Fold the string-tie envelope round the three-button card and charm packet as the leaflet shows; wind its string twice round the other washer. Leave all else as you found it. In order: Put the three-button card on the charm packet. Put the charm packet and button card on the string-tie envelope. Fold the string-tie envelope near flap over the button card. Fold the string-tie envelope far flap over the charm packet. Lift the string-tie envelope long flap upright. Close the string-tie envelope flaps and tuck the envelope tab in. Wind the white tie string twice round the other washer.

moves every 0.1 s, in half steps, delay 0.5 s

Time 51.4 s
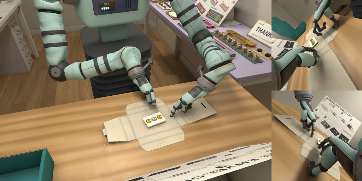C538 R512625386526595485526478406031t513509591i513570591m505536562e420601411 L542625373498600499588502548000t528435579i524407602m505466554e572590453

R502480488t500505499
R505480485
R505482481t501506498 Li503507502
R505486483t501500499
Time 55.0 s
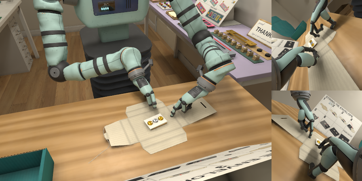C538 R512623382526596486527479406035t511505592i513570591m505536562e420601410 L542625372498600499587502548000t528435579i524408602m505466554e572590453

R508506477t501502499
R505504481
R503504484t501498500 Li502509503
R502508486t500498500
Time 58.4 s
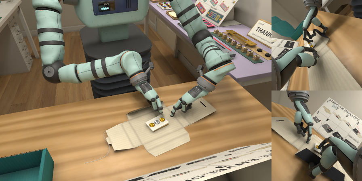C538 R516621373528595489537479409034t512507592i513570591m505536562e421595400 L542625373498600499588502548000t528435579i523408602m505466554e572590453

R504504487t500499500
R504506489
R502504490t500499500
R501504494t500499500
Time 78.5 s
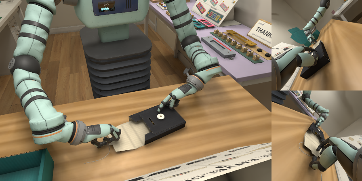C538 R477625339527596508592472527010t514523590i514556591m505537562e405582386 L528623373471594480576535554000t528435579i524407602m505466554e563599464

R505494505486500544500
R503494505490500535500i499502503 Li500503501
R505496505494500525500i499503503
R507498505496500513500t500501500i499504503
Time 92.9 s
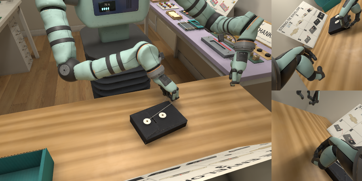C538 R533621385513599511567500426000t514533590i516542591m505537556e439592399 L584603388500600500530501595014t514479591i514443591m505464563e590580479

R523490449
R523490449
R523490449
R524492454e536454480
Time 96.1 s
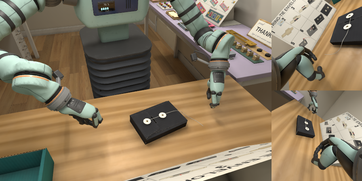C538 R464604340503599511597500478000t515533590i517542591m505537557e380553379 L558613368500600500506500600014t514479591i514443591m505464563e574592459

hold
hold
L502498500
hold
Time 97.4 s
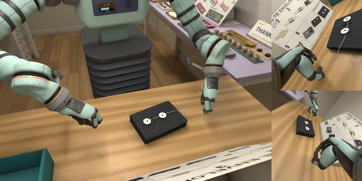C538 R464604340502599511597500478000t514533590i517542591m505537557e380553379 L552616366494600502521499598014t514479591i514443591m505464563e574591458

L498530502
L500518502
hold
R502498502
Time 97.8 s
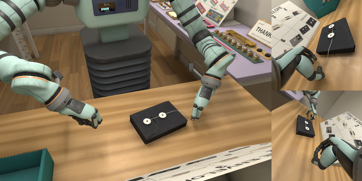C538 R464604340502599511597500478000t514533590i517542591m505537557e380553379 L546623365487599505538500592014t514479591i514443591m505464563e572591455

hold
L499502504500496500500
L497498506500478500500t499500501
L495496507500460500500e474522520
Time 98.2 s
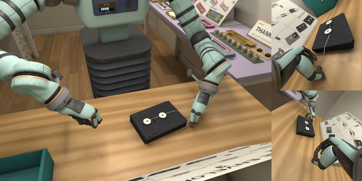C538 R464604340503599511597500478000t514533590i517542591m505537557e380553379 L546627365487599505539500592013t514479590i514442591m505464563e571592456

L490496508498456500500t500500501
L488496508498458500500
L491500506500460500500
L493502507500464500500
L495502505500478500500
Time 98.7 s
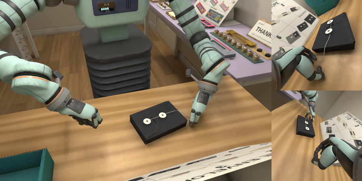C538 R464604340502599511597500478000t514533590i517542591m505537557e380553379 L546627366486599504528500596013t514479590i514442591m505464563e569595458

Lt501502501
hold
hold
Lt501496501i500505501
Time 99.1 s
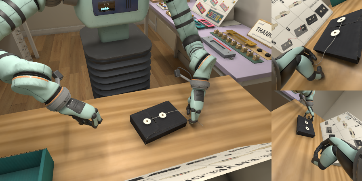C538 R464604340502599511597500478000t514533590i517542591m505537557e380553379 L544627367486599499497500600012t513478590i514442591m505464563e561599462

hold
hold
Li501505500
Lt501498500i501505500
Li501505500
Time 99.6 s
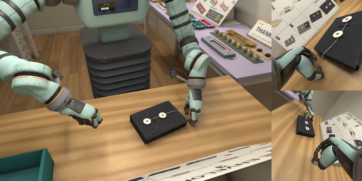C538 R464604340502599511597500478000t514533590i517542591m505537557e380553379 L543627367486599499491500600012t513478590i514443591m505464563e560600462

Lt500498500i500505500
Lt500498500i500505500
Lt500497500i500505500
Lt500497501
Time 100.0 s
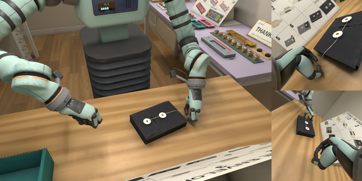C538 R464604340502599511597500478000t514533590i517542591m505537557e380553379 L543627367486599498491500600005t514474590i515450592m505464563e560600462

Lt500496501
Lt500496501i500503500
Ri500498499 Lt500496500i501504499
Lt500496500
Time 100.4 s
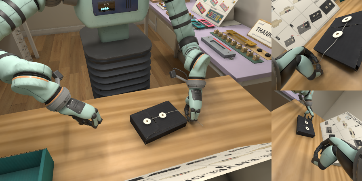C538 R464604340503599511597500478000t514533590i517542591m505537557e380553379 L543627367486599498491500600000t515471590i516456591m505464563e560600462

hold
Lt500496500
hold
Lt500496500
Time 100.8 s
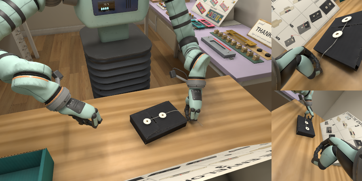C538 R464604340502599511597500478000t514533590i517542591m505537557e380553379 L543627367486599498491500600000t515467590i516459591m505464563e560600462

hold
Lt500496500
Lt500499499m500500499
Lt500498498i500504497m500500498
L500496500m500500497
L502484498m500500497
L503474492t501497499m500500497
L507474485t501498500m500500497
L508478477
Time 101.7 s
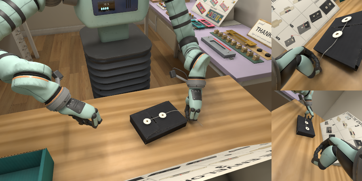C538 R464604340503599511597500478000t514533590i516542591m505537557e380553379 L543627367486599498491500600000t515466590i516459591m505463562e560600462

L509478473
L509478473i501503498
L511478473
L509484481
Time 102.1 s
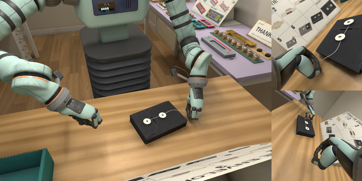C538 R464604340502599511597500478000t514533590i516542591m505537557e380553379 L544623365486599499491500600000t514466590i516459591m506463558e561599459

L503490492
hold
hold
hold
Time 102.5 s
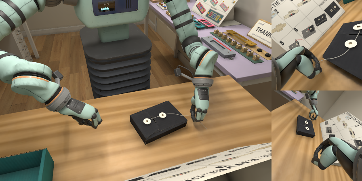C538 R464604340502599511597500478000t514533590i516542591m505537557e380553379 L546619358486599499491500600000t515466590i517459591m506463557e562596452

L493498483499498492500
L483496460501498484500
L470496450501496482500
L459496446501496484500
L440496451500498490500
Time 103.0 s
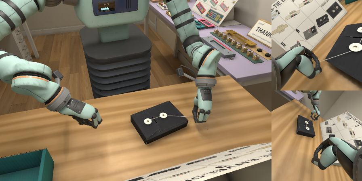C538 R464604340502599511597500478000t514533590i516542591m505537557e380553380 L546618357486599499491500600000t515466590i517459591m506463557e562595451

L422494458t500498499e471470444
L415488473498500498500e491462448
Ri500499499 L416484491t500497499i500504498e495466459
L419478512m500500499e493478470
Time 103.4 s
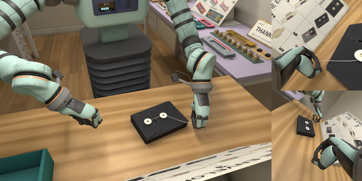C538 R464604340502599511597500478000t514533590i516542591m505537557e380553379 L542619348496600500489500599000t515466590i517459591m506463557e556592440

L422476527500500502500e500482480
L432480543e502490490
L442486553e493508507
L455492561e493518517
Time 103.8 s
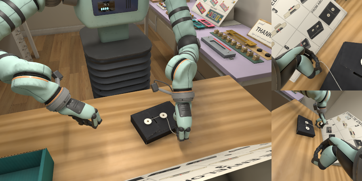C538 R464604340502599511597500478000t514533590i516542591m505537557e380553380 L525617340501600500488500599000t515466590i517459591m506463557e552585429

L465498569e500522524
R502496502 L479500573e505528531
L491502574e507532540
L505510574e514532549
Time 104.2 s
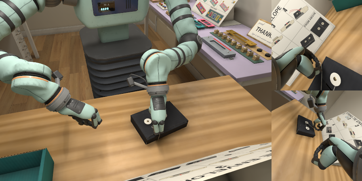C538 R464604340503599511597500478000t514533590i516543591m505537557e380553380 L508614346501600499488501599000t514466590i516459592m506463556e551584428

L517516574e523528555
L534518573e534522559
L548516563e546514559
L562510552e553502554
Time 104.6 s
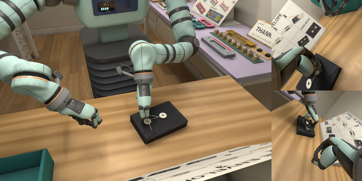C538 R464604340503599511597500478000t514533590i516543591m505537557e380553379 L501614361500600499488501599000t514466590i516459592m506463556e552590436

L573504537e558492549
L578500520e560480539
L578498506e558474527
L577498487
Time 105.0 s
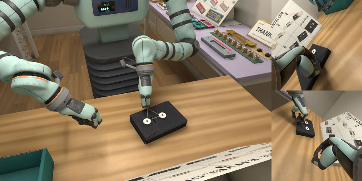C538 R464604340503599511597500478000t514533590i516543591m505537557e380553379 L506617376500600499488501599000t514466590i516459592m506463556e559595449

L574498470
L563496454t501498499
L551496444i501503498
L536496433
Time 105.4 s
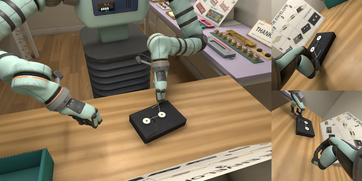C538 R464604340503599511597500478000t514533590i516543591m505537557e380553379 L522618383500600499488501599000t514466590i516459592m506463556e573592458

L521496429t501497499
L501496427i500504497
Ri500498499 L484496428
L468496438
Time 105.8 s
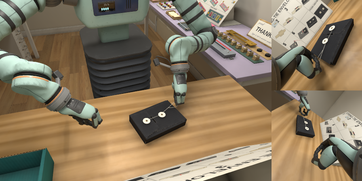C538 R464604340502599511597500478000t514533590i516543591m505537557e380553379 L537618375500600500488500599000t514466590i516459592m506463556e579586456

L455496445
L443496457
L436494472
L435490488e459496468
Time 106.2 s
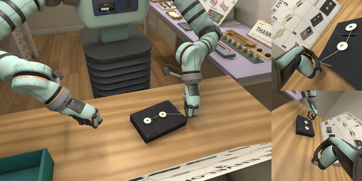C538 R464604340502599511597500478000t514533590i516543591m505537557e380553379 L540619358500600500488500599000t515466590i517459592m506463556e575583444

L435486501t500498499i500503498
L440484516
L446486527t501498499m500500501
L455488535
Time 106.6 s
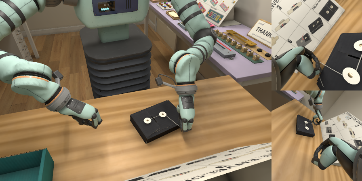C538 R464604340502599511597500478000t514533590i516542591m505537557e380553379 L530618347500600500488500599000t514466590i517459592m506463556e565582433

L462492542
L472496546
L481498549
L489500551e506518523
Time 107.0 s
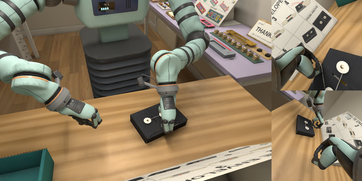C538 R464604340503599511597500478000t514533590i516542591m505537557e380553380 L516616348500600500488500599000t514466590i516459592m506463556e558583430

L497502552e512516526
L507506552
L515508551
L526510549t501497499i501504497
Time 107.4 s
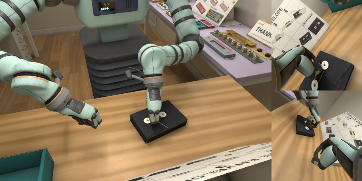C538 R464604340503599511597500478000t514533590i516542591m505537557e380553379 L508615357500600499488501599000t514466590i516459592m506464557e556588435

L535508543m500499499
L543504532
L551500523
L555498512t501498499i501503498e545484520
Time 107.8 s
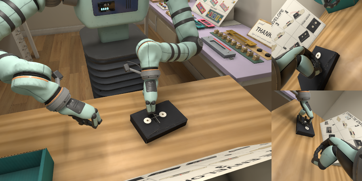C538 R464604340503599511597500478000t514533590i516542591m505537557e380553379 L508616368500600499488501599000t514466590i516459592m506464557e559592443

L557498500i500503498m500501501
L553498485
L549498474
L540496467
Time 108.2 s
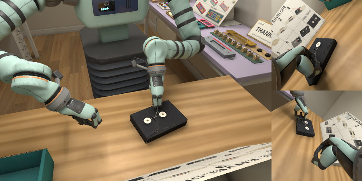C538 R464604340503599511597500478000t514533590i516542591m505537557e380553379 L517618376500600499488501599000t514466590i517459592m506463556e567593452

L531496461
L523496463
L517496475
L508496489
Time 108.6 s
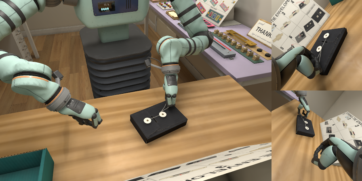C538 R464604340502599511597500478000t514533590i516542591m505537557e380553379 L529618374500600500488500599000t514466590i516459592m506463557e575589453

L502498498
hold
hold
hold
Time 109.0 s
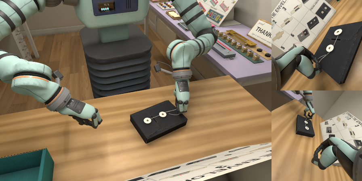C538 R464604340502599511597500478000t514533590i516542591m505537557e380553379 L535618366500600500488500599000t514466590i516459592m506464557e576586449

hold
hold
hold
hold
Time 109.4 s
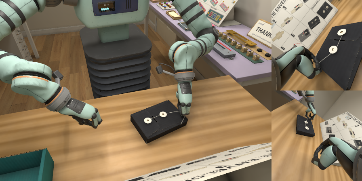C538 R464604340502599511597500478000t514533590i516542591m505537557e380553379 L536618365500600500488500599000t514466590i516459592m506464557e576585449

hold
Rt500501500i500499500 Li501502498
Rt500497500i500504500m500500502 Lt500502500i499496499m500500502
Rt500492501i499511501 Lt500508501i498489500m500500504
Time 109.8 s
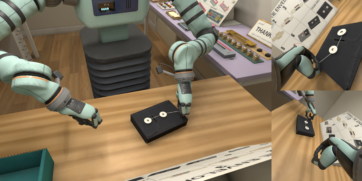C538 R464604340502599511597500478000t514533590i516542591m505537557e380553379 L536618365500600500488500599000t514466590i516459592m506464557e576585449

Rt500490502i498513501 Lt500511502i498486500m500500502
Rt500492501m500500504 Lm500500502
Rt500496500i499504500 Lt500505500m500500502
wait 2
L500490502
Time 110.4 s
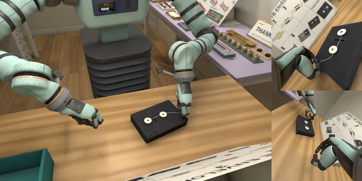C538 R464604340502599511597500478005t514527591i515552592m505537559e380553379 L536618365500600500488500599003t514473591i515449591m506464560e576585449

L500476502
L504466503
L509462508
L518464511500504500500
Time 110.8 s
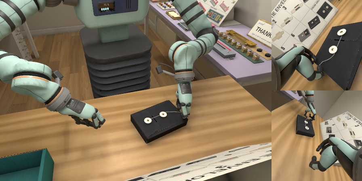C538 R464604340502599511597500478011t514523591i514556592m505536562e380553379 L536618365500600500488500599011t514477591i514444591m506464562e576585449

L533470520500510500500
L550474527500516500500
L561476533500520500500
L568478538500522500500
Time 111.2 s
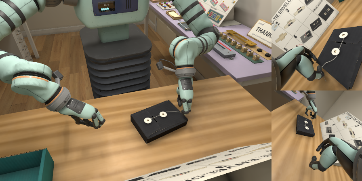C538 R464604340502599511597500478011t514523591i514556592m505537562e380553379 L536612366500600500488500599011t514477591i514444591m506464562e577584448

L572478541502522500500
L561482533502518500500
L531490518500510500500
L509496506
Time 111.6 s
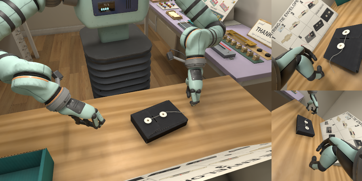C538 R464604340503599511597500478011t514523591i514556592m505537562e380553379 L547607371500600499500501600011t514477591i514444591m506464562e587578456

hold
hold
hold
hold
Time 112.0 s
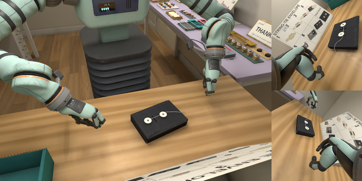C538 R464604340502599511597500478011t514523591i514556592m505537562e380553379 L559604378500600499513501599011t514477591i514444591m506464562e595571466

R499496504 L497496504
hold
hold
hold
hold
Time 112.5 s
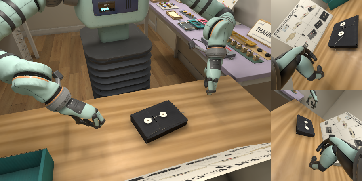C538 R464604340502599511597500478011t514523591i514556592m505537562e380553379 L559604377500600500513500599011t514477591i514444591m506464562e595571466

R500496502
hold
hold
hold
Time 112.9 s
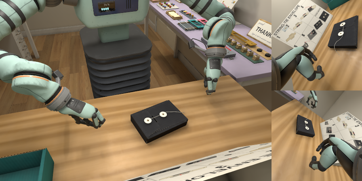C538 R464604340502599511597500478011t514523591i514556592m505537562e380553379 L559604378500600500513500599011t514477591i514444591m506464562e595571466

hold
hold
hold
hold
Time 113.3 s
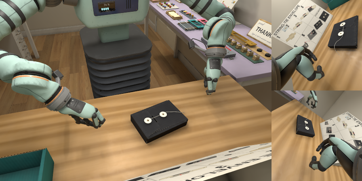C538 R464604340502599511597500478011t514523591i514556592m505537562e380553379 L559604378500600500513500599011t514477591i514444591m506464562e595571466

done
